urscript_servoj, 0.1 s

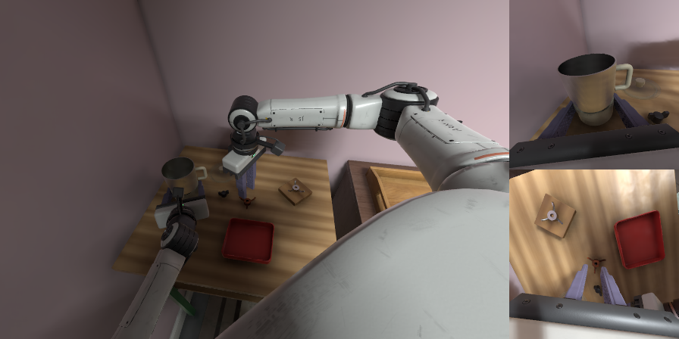R joints 74 50 -85 98 -102 84 -153, 473 -256 63, 1 0 -100, -36 93 0, 32. L joints 25 -7 -50 69 148 37 53, 618 -112 25, 86 -31 -40, -33 -94 0, 85. Torso joints 390. Base. Head -35 46. Camera 135 -46 561, 57 -40 -72, -58 -82 0
servoj([1.2831, 0.8706, -1.4784, 1.7033, -1.7734, 1.4607, -2.6728]) # right
rq_move(192) # right
servoj([0.4432, -0.1232, -0.8645, 1.1999, 2.5783, 0.6509, 0.9272]) # left
rq_move(85) # left
set_torso([0.390])
set_base([0.000, 0.000, 0.0000])
set_head([-0.6173, 0.8035])

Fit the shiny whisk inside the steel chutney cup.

servoj([1.2979, 0.9511, -1.4518, 1.7448, -1.7441, 1.4958, -2.5532]) # right
servoj([0.4451, -0.1236, -0.8640, 1.1948, 2.5822, 0.6517, 0.9263]) # left
rq_move(105) # left
set_head([-0.6153, 0.8025])
